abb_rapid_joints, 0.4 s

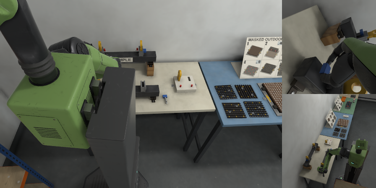R joints -24 41 106 -104 81, 204 -477 110, -46 -8 -88, 16 -99 1, 13, tips 19 27 124, 19 66 126, 6 45 62, -10 43 55. Torso joints 872. Base. Camera -197 294 1006, 4 -64 -77, -100 -8 2
MoveAbsJ [-24.1,41.2,106.1,-104.0,81.2], vmax, fine, tool0;
g_MoveTo 13.4;
Set_thumb [18.8,27.1,123.8];
Set_index [19.0,65.6,125.5];
Set_middle [6.4,45.4,62.5];
Set_ring [-9.9,43.4,55.4];
Set_torso [871.7];
Set_base [0.0,0.0,0.0];

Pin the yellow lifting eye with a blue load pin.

MoveAbsJ [-26.3,41.9,107.3,-103.5,82.8], vmax, fine, tool0;
g_MoveTo 0.0;
Set_thumb [21.8,56.4,112.6];
Set_index [19.9,36.4,113.3];
Set_middle [6.4,45.5,62.5];
Set_ring [-9.9,42.8,55.8];
